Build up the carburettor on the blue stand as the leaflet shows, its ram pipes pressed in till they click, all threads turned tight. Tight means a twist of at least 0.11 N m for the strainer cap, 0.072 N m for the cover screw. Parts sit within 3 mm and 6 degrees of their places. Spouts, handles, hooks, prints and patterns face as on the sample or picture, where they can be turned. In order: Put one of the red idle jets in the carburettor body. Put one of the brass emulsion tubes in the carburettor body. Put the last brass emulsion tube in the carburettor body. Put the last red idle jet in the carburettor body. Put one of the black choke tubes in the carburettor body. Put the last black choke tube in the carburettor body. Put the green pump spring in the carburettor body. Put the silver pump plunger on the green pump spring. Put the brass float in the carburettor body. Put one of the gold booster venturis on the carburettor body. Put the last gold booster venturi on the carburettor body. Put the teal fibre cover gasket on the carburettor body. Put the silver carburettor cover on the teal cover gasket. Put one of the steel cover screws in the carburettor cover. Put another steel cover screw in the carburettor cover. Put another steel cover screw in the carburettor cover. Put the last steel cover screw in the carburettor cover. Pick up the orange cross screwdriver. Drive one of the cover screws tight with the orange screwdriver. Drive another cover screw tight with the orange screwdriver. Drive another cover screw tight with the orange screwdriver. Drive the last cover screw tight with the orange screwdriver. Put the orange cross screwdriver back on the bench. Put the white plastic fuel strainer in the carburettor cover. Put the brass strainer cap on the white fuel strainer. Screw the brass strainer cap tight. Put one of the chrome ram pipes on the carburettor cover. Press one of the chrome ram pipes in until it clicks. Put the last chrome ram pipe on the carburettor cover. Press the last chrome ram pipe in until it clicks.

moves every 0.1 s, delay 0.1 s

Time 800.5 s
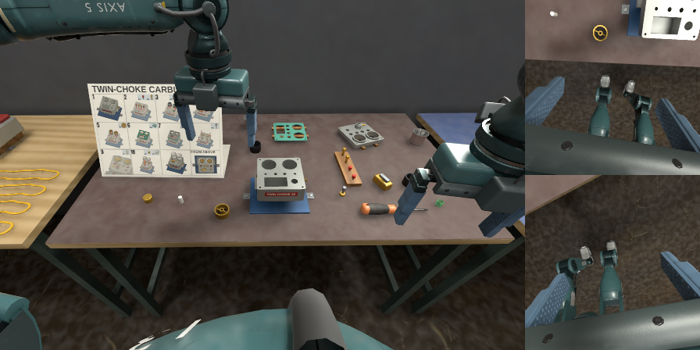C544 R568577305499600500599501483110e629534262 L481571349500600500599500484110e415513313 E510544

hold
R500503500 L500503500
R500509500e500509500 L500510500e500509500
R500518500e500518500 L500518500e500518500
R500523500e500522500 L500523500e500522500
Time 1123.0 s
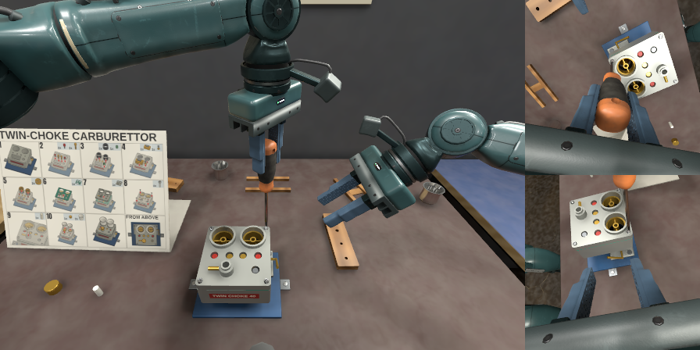C537 R529579329429570499499500600043e625539279 L503560338501600500456500410031e434514308 E500537

L501500500500441500500
L501500500500441501500e502489495
L500500500500442500500
L500499501500441500500e502488495
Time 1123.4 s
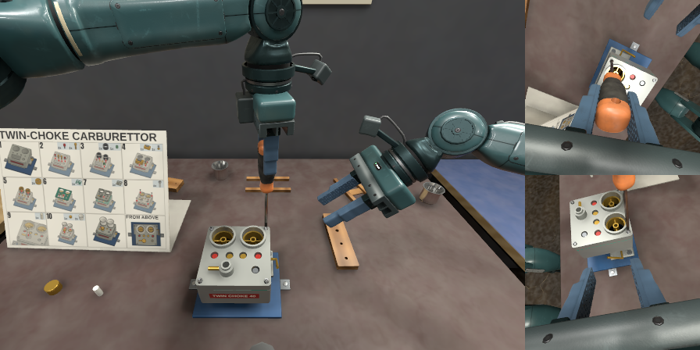C537 R529579329429570499499500600043e625539279 L503560338500600500542500409031e435510306 E500537

L500500501500441500500
L500500501500442500500e503488494
L500500501500441500500
L500499500500441500500e503488493
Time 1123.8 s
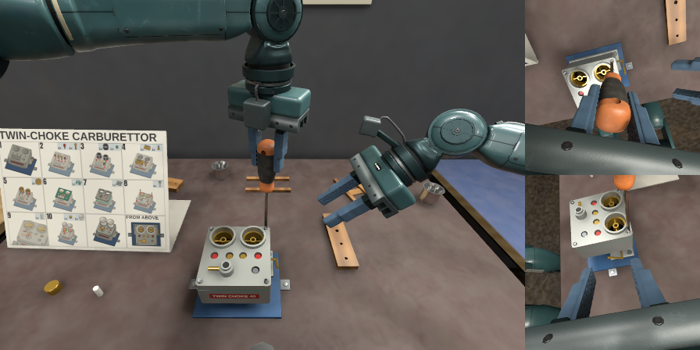C537 R529579329429570499499500600043e625540279 L503560338500600500597500476031e436505304 E500537

L500499500500441500500
L499500500500442500500e504487492
L499500500500443500500
L499500500500453500500
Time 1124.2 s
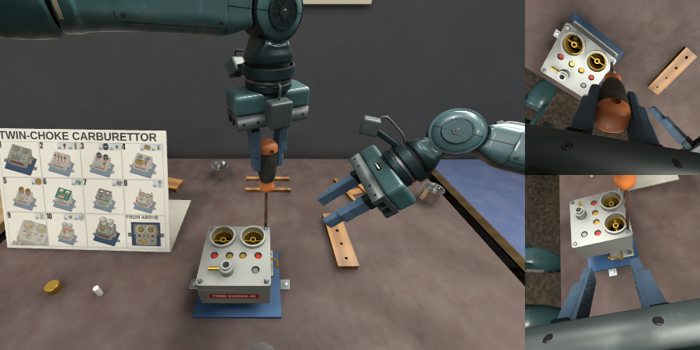C537 R529579329429570499499500600043e625539279 L503560338500600500580500560031e438499301 E500537

L500500500500467500500e504492495
L500504500500482500500
L500507500
hold
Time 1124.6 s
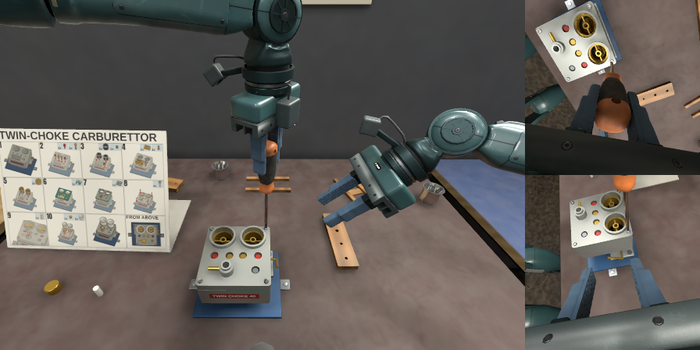C537 R529579329429570500499500600043e625540279 L503561339500600501557499582031e439497300 E500537

hold
L500504500
hold
L500504500500505500500
L500504500500525500500
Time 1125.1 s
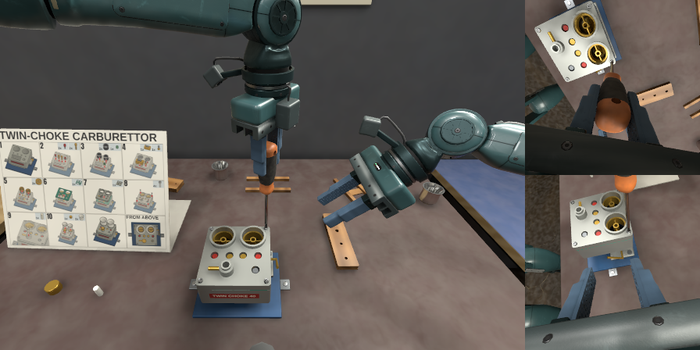C537 R529579329429570500499500600043e625540279 L503561339500600501559499581031e439498300 E500537

L500504500500547500500e496511507
L500504500499558500500e496513508
L500504500500560500500e495514509
L500504500500560500500e495515509
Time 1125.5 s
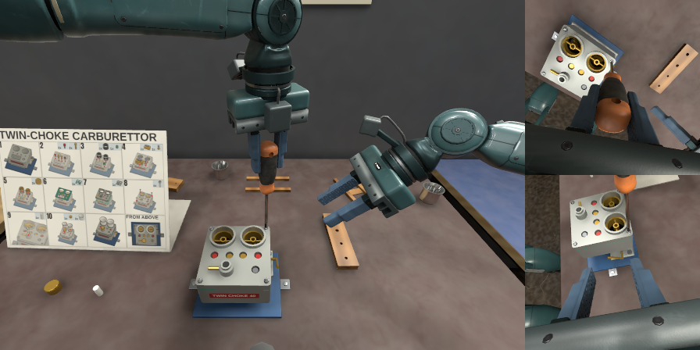C537 R529579329429570500499500600043e625540279 L503561338500600501599500516031e437502303 E500537

L500504500500560500500e496515508
L500504500500560500500e496514507
L500504500500560500500e497514507
L500504500500561500500e497514507
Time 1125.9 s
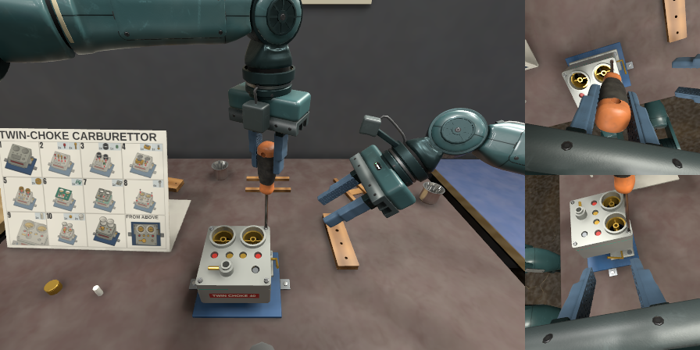C537 R529579329429570500499500600043e625539279 L503561338500600500574500432031e436508305 E500537

L499504500500560500500e497513506
L499504500500560500500e497513506
L499504500500559500500e497512505
L499504500500561500500e498512505
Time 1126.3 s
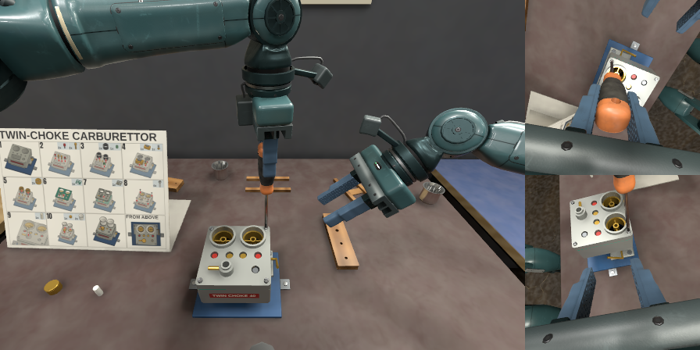C537 R529579329429570500499500600043e625539279 L503561338500600500494500400031e435512308 E500537

L499504501500561500500e498512505
L499504501500560500500e498511504
L499504501500559500500e499511504
L499504501500560500500e499511504
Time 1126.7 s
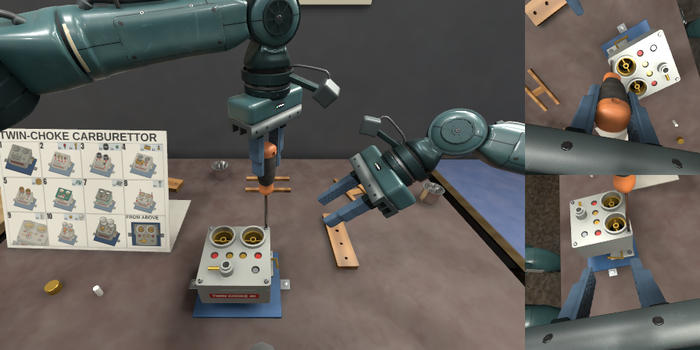C537 R529579329429570499499500600043e625540279 L503561338500600500418500442031e434517309 E500537

L499504501500561500500e499511504
L499504501500560500500e500510503
L500504501500558500500e500510503
L500504501500547500500e501508503
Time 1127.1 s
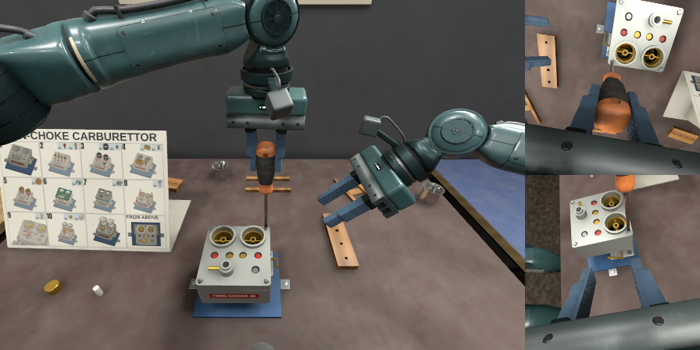C537 R529579329429570499499500600043e625539279 L503561338500600500404500528031e434520311 E500537

L500503501500534500500e501505502
L500499501500519500500
L500496500500503500500
L500495500500477500500
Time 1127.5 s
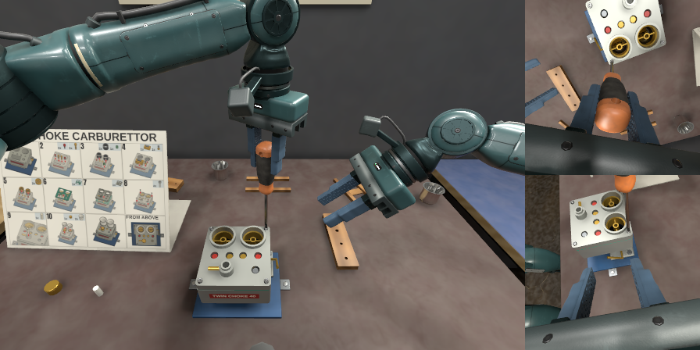C537 R529579329429570499499500600043e625540279 L503561338500600500416500554031e435521311 E500537

L500497499500453500500e500493498
L500500499500444500500
L500500500500441500500e499491497
L500500500500441500500
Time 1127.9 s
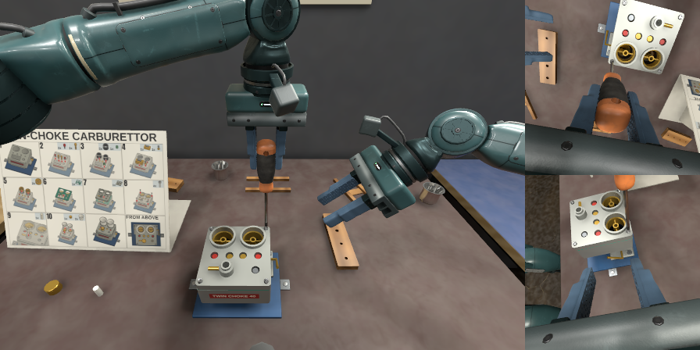C537 R529579329429570499499500600043e625539279 L503560338500600500402500479031e434518310 E500537

L500500500500442500500e500491497
L500500499500441500500
L501499500500440500500e501490496
L501500500499441500500
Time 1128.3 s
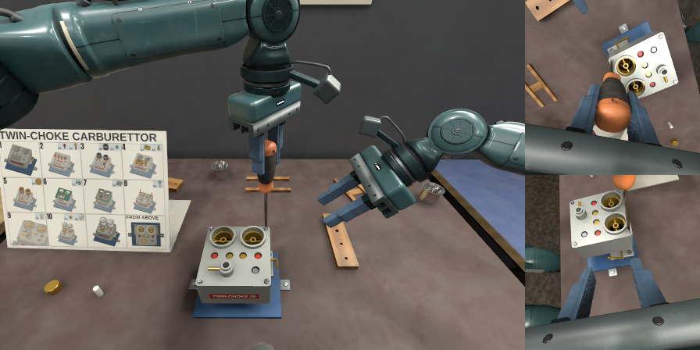C537 R529579329429570499499500600043e625540279 L503560338500600500455500410031e434514308 E500537

L501500500500441500500e502490496
L501500500500441500500
L501499500500442500500e502488495
L500499501500441500500
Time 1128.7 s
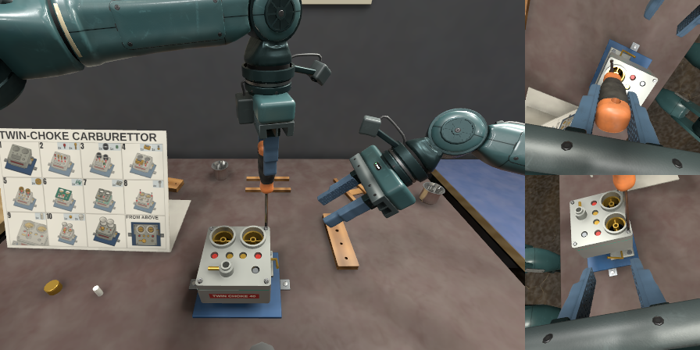C537 R529579329429570499499500600043e625540279 L503560338500600500542500409031e435510306 E500537

L500500501500441500500e502488494
L500500501499441500500
L500499501500441500500e503488493
L499500500500442500500
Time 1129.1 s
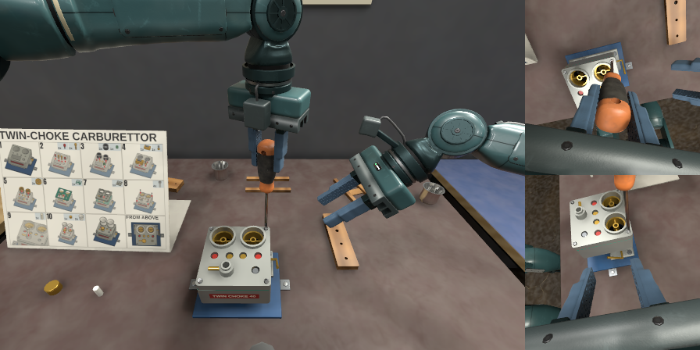C537 R529579329429570499499500600043e625540279 L503560338500600500597500476031e436505304 E500537

L500500500500441500500e504487492
L500500500500441500500
L499500500500443500500e505487492
L499500500500453500500
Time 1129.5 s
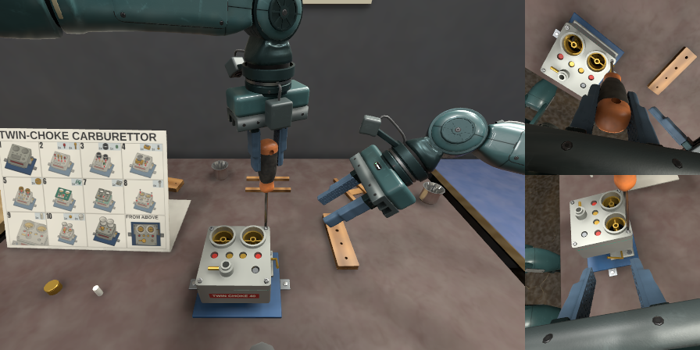C537 R529579329429570499499500600043e625539279 L503560338500600500579500561031e438499300 E500537

L500500500500467500500
L500504500500482500500
L500507500
hold
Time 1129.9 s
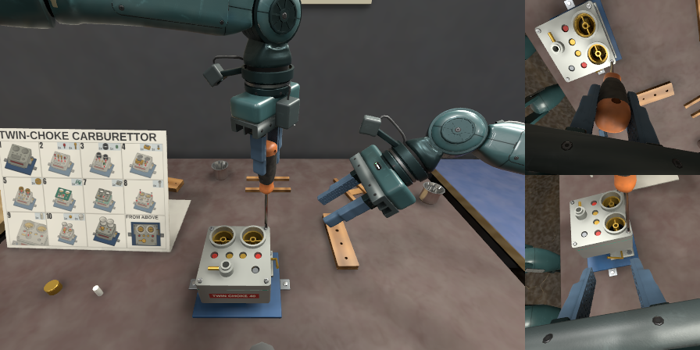C537 R529579329429570500499500600043e625539279 L503561339500600500556499583031e439497300 E500537

L500504500
hold
hold
L500504500500525500500e498505504
L500504500500550500500e496510507
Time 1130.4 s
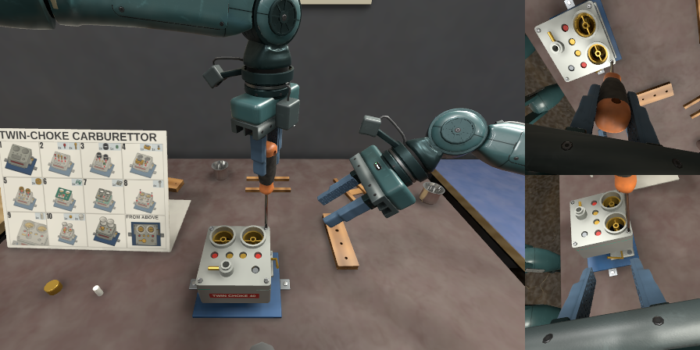C537 R529579329429570500499500600043e625540279 L503561339500600501568499574031e439498300 E500537

L500504500500560500500e494514509
L500504500500560500500e494515509
L500504500500560500500e495515509
L500504500500560500500e496515508
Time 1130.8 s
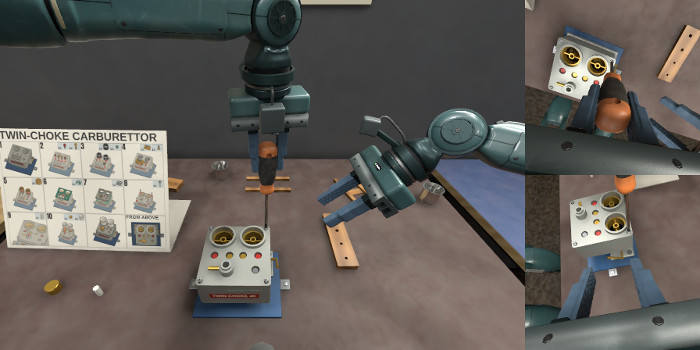C537 R529579329429570500499500600043e625540279 L503561338501600501600499494031e436504303 E500537

L500504500500560500500e496514507
L500504500500560500500e496514507
L500504499500560500500e496514507
L499504499500561500500e497513506
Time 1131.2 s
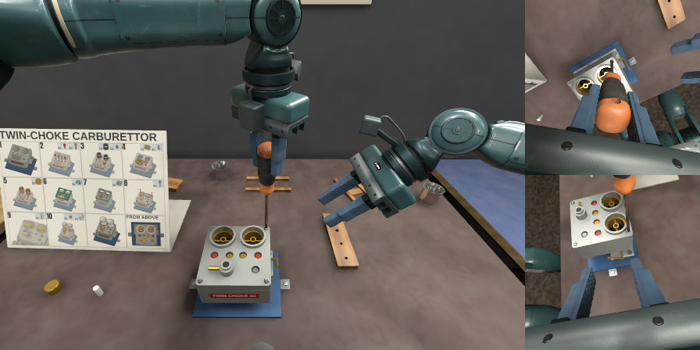C537 R529579329429570500499500600043e625539279 L503561338500600500557500418031e435509306 E500537

L499504500500560500500e498513506
L499504500500560500500e498513506
L499504500500561500500e498512505
L499504500500560500500e498513505
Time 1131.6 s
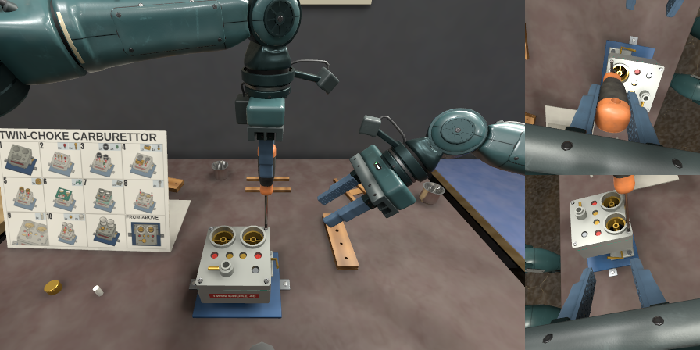C537 R529579329429570500499500600043e625540279 L503561338500600500472500404031e434513308 E500537

L499504501500560500500e498511504
L499504501500560500500e499511504
L499504501500561500500e499511504
L499504501500561500500e500511504
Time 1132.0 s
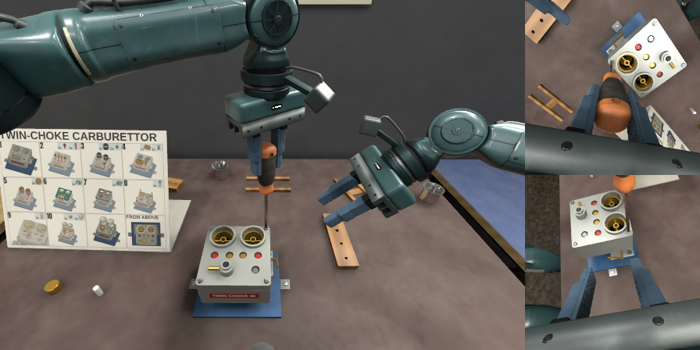C537 R529579329429570500499500600043e625540279 L503561338500600500407500462031e434518310 E500537

L499504501500560500500e499510503
L500504501500557500500e500509503
L500504501500548500500e501508503
L500503501500536500500e500506502
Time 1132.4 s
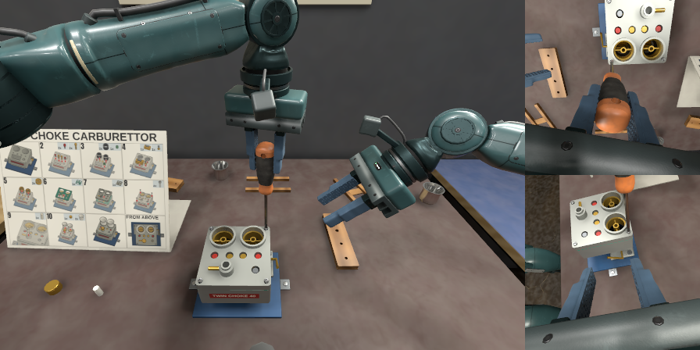C537 R529579329429570500499500600043e625540279 L503561338500600500409500542031e434521311 E500537

L500500501500520500500
L500496500500503500500
L500496500500477500500
L500497499500453500500e499492497
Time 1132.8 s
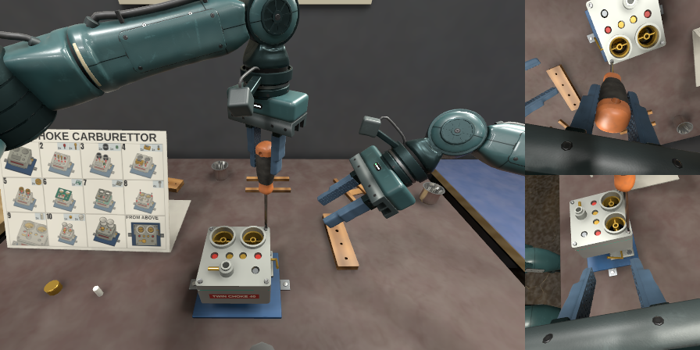C537 R529579329429570499499500600043e625540279 L503561338500600500410500543031e434521310 E500537

L500500499500443500500
L500500500500441500500
L500500500499441500500e500491497
L500499500499441500500
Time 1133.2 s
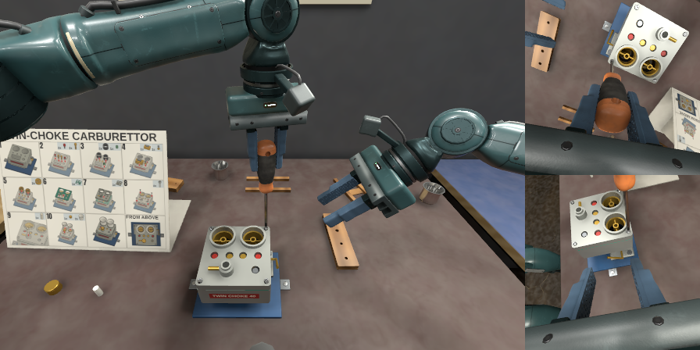C537 R529579329429570499499500600043e625539279 L503560338500600500410500457031e434517309 E500537

L501499499500442500500
L501500499500441500500e501490496
L500500500500442501500
L501500500500442500500e502489496
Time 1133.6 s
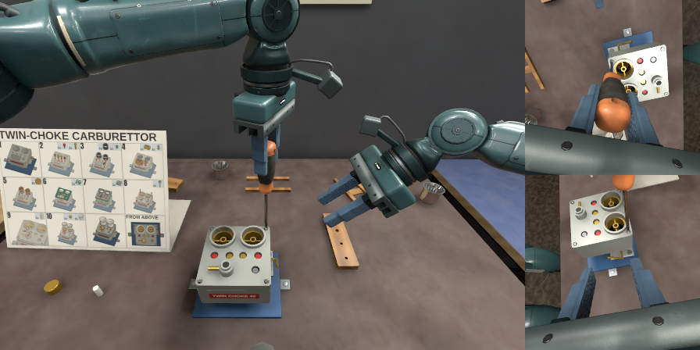C537 R529579329429570499499500600043e625539279 L503560338500600500477500403031e434513308 E500537

L501500500500442500500
L500500500499441500500e502489495
L500500501500441500500
L500499501500441500500e503488494
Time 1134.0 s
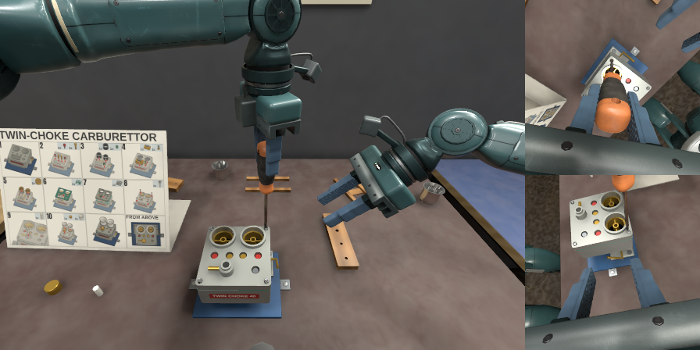C537 R529579329429570499499500600043e625539279 L503560338500600500561500421031e435508306 E500537

L500500500500441500500
L500500501500441500500e503488494
L500500501500442500500
L500499501500442500500e505487493
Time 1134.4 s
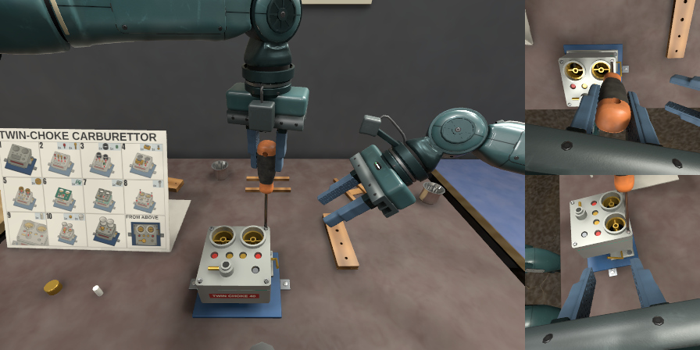C537 R529579329429570499499500600043e625539279 L503560338500600500600500499031e437503303 E500537

L500499500500441500500
L499500500500443500500e505487492
L499500500500454500500
L500500500500467500500
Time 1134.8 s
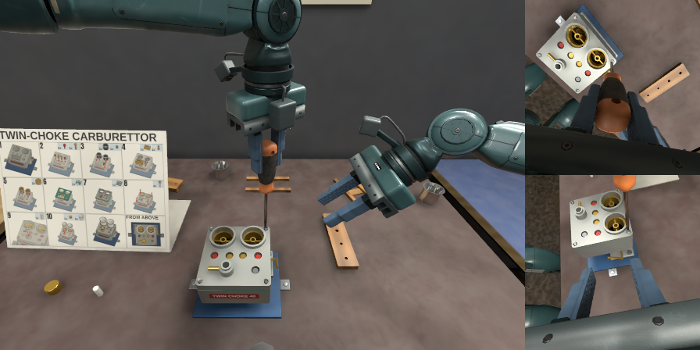C537 R529579329429570499499500600043e625540279 L503560338500600500569500572031e439498300 E500537

L500504500500482500500
L500507500
hold
L500505500
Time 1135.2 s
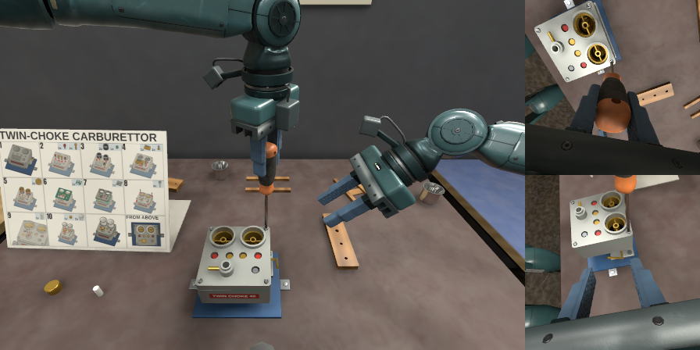C537 R529579329429570500499500600043e625540279 L503561339500600501557499582031e439497300 E500537

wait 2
L500505500500525500500e498505503
L500504500500550500500e495511507
L500504500500559500500e494514509
L500504500500560500500e494515509
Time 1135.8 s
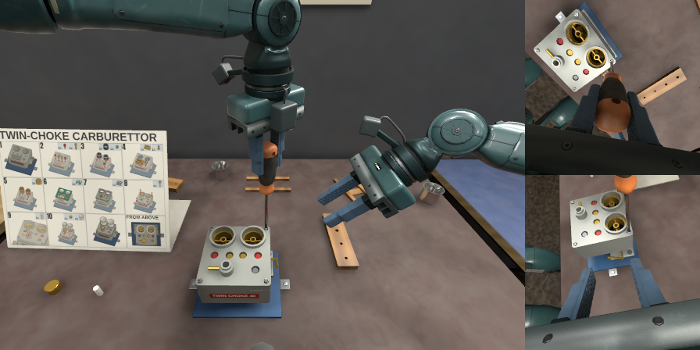C537 R529579329429570499499500600043e625540279 L503561339500600501588499548031e438501302 E500537

L500504499500560500500e495515509
L500504500500559500500e496514508
L500504500500560500500e496514508
L500504500500561500500e496514507
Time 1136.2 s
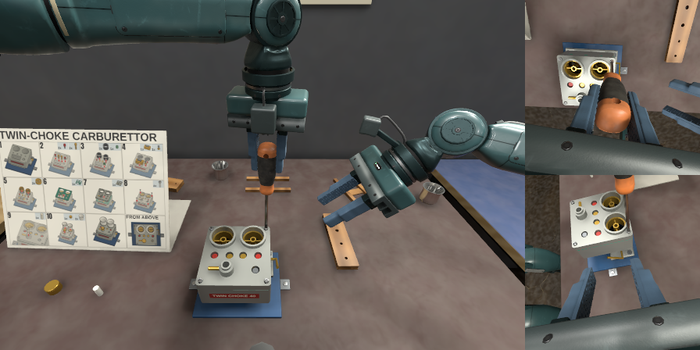C537 R529579329429570500499500600043e625539279 L503561338501600501592500461031e436506305 E500537

L499504499500560500500e497514507
L499504500500560500500e497514506
L499504500500560500500e497513506
L499504500500560500500e498513506
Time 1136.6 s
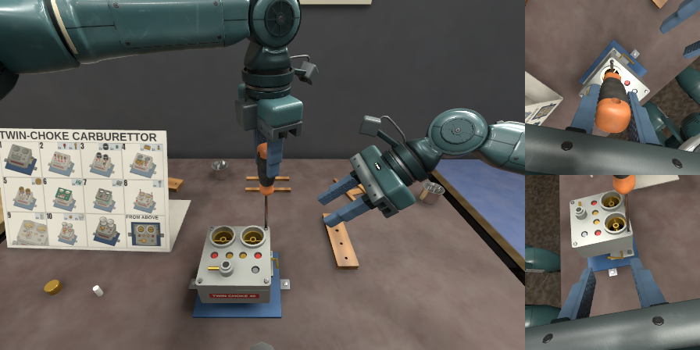C537 R529579329429570500499500600043e625539279 L503561338501600500527500404031e434511307 E500537

L499504500500560500500e498512505
L499504500500560500500e499512505
L499504500500560500500e499512505
L499504500500560500500e499511504
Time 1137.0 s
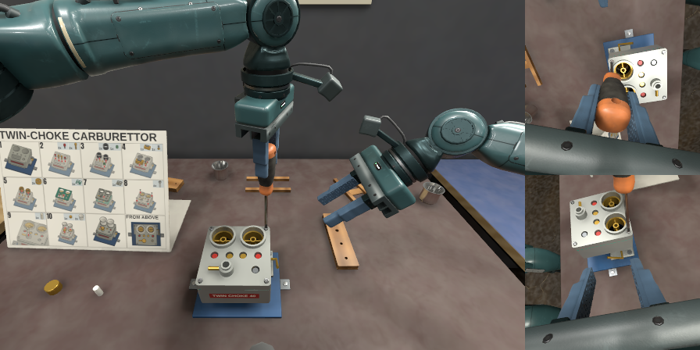C537 R529579329429570500499500600043e625539279 L503561338500600500441500419031e434516309 E500537

L499504501500560500500e499511504
L499504501500560500500e500511504
L499504501500559500500e499510503
L499504501500558500500e499510503
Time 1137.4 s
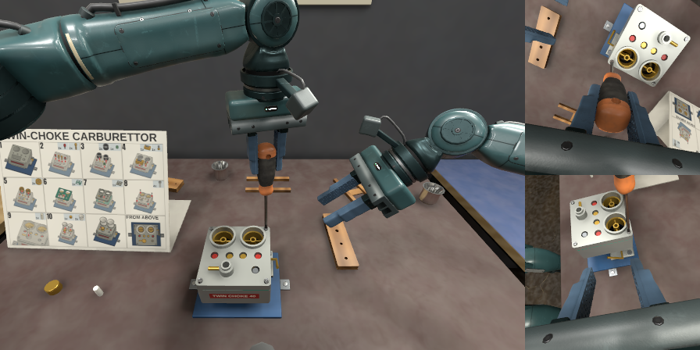C537 R529579329429570500499500600043e625540279 L503561338500600500400500495031e434519310 E500537

L500504501499548500500e499508502
L500503501499535500500
L500500500500519500500
L500496500500503500500
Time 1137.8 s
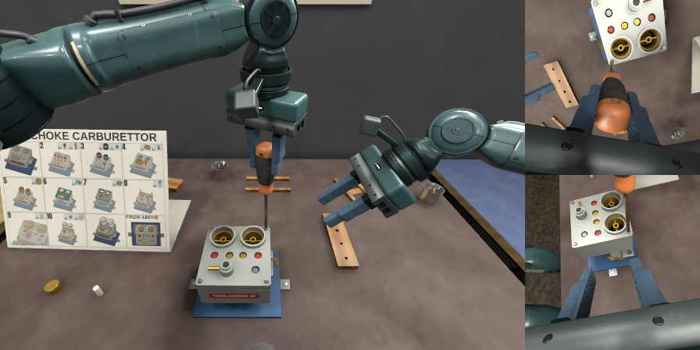C537 R529579329429570500499500600043e625540279 L503561338500600500416500554031e434521311 E500537

L500496500500477500500
L500497499500454500500e500493498
L500500499500444500500
L500500500499441500500e500491497
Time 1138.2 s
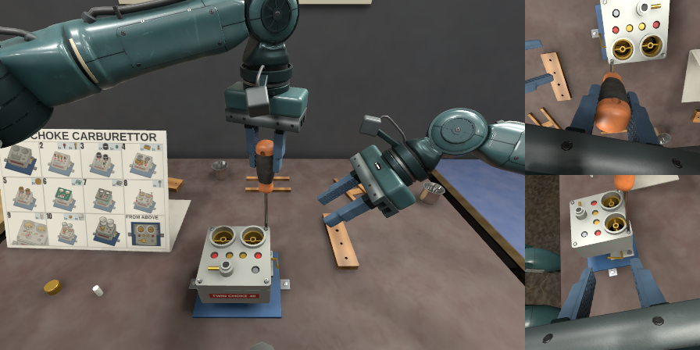C537 R529579329429570499499500600043e625539279 L503560338500600500401500513031e434519310 E500537

L500500500499441500500
L501499499500441500500
L501499499500441500500e500490496
L501500500500441500500
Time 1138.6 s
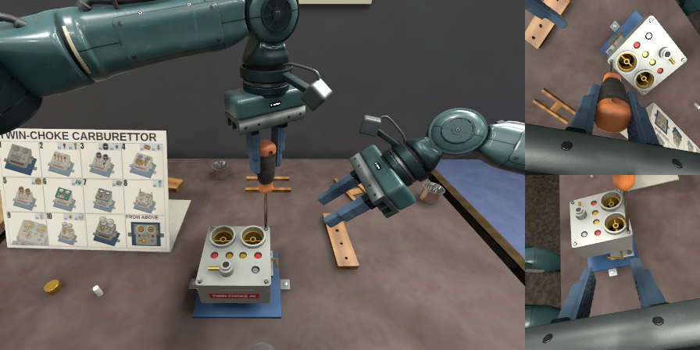C537 R529579329429570499499500600043e625539279 L503560338501600500429500430031e434515308 E500537

L500500500500442500500e502489496
L500500500499441500500
L501499500499441500500e502489496
L501500501500441500500
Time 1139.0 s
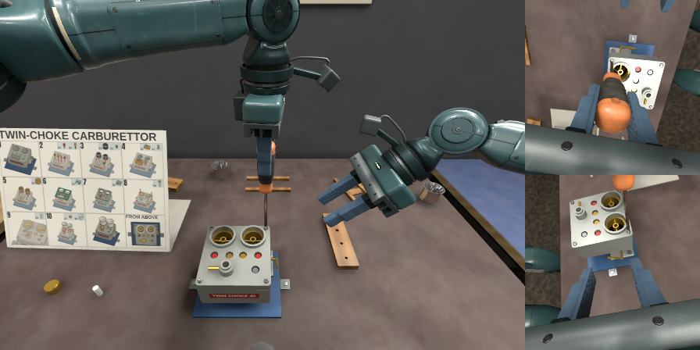C537 R529579329429570499499500600043e625539279 L503560338501600500510500400031e435510307 E500537

L500500501500441501500e503488494
L500500500499441500500
L500499500500441500500e503488494
L499500501500441500500
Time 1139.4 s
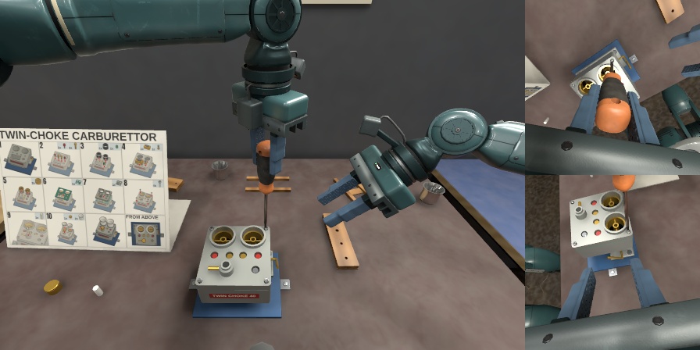C537 R529579329429570499499500600043e625539279 L503560338501600500584499446031e436505304 E500537

L500500501500442500500e504487493
L500500500500441500500
L500499500500441500500e506486492
L499500500500444500500
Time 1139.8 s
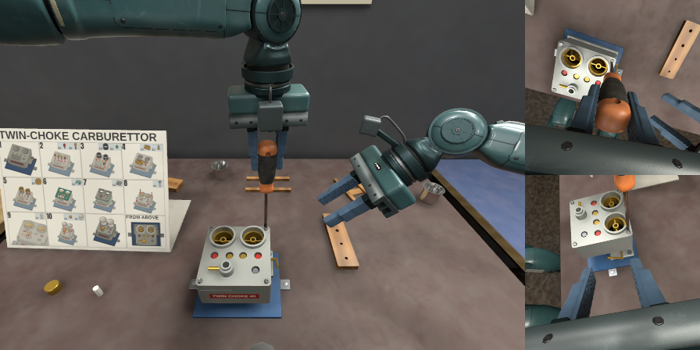C537 R529579329429570499499500600043e625539279 L503560338500600500595500532031e438500301 E500537

L499500501500454500500
L500501500500467500500e505492495
L500504500500482500500
L500506500500494500500
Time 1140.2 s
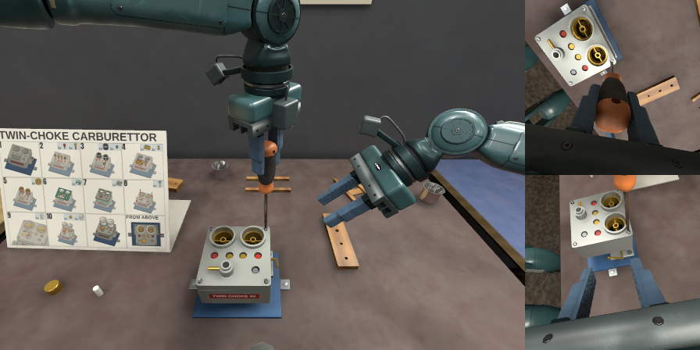C537 R529579329429570499499500600043e625540279 L503561338500600500559499581031e439497299 E500537

L499505500
hold
hold
L500505500500525501500
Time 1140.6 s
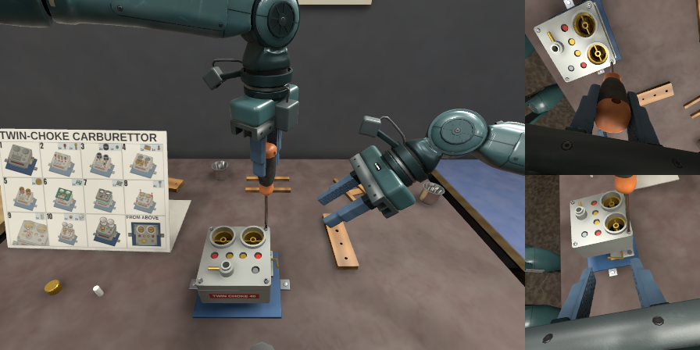C537 R529579329429570500499500600043e625540279 L503561339501600501557499582031e439497299 E500537

L500505500500550501500e496513509
L500505500499559500500e495514509
L500505500500560500500e495515509
L500505499500560500500e495516509
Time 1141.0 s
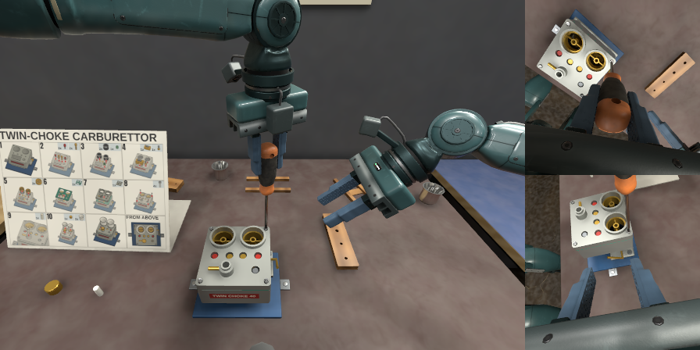C537 R529579329429570500499500600043e625540279 L503561338501600501596499527031e437502302 E500537

L500505500500560500500e495515508
L500505500500561500500e496515508
L500505500500560500500e496515508
L499505500500560500500e496514507
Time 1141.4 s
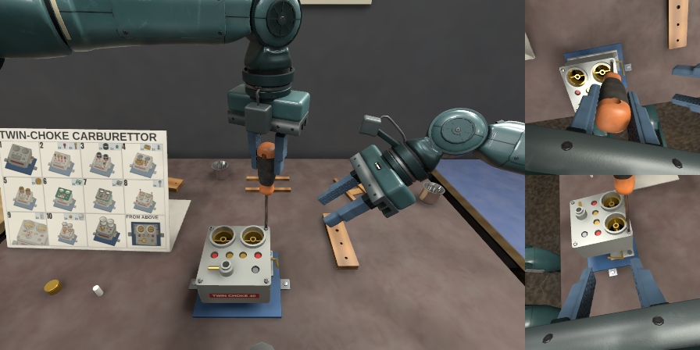C537 R529579329429570500499500600043e625539279 L503561338500600501581500442031e435507305 E500537

L499505500500561500500e496513506
L499505500500561500500e497514506
L499505500500560500500e498513506
L499505500500560500500e497512505
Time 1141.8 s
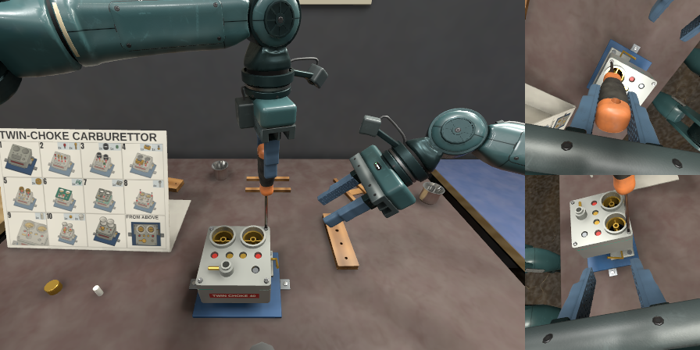C537 R529579329429570500499500600043e625539279 L503561338501600500505500400031e434512307 E500537

L499505500500560500500e498513505
L499505501500560500500e499513505
L499505501499560500500e500512505
L499505501500561500500e499513505
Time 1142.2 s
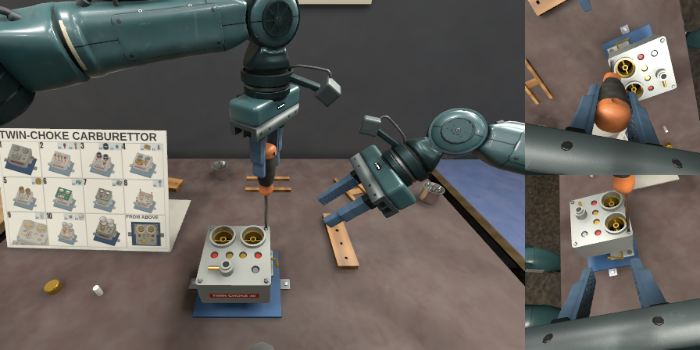C537 R529579329429570500499500600043e625539279 L503561338500600500425500433031e434516309 E500537

L499505500500561500500e499511504
L499505501500559500500e501510504
L499505501500558500500e499510503
L499504501499548500500e500509503
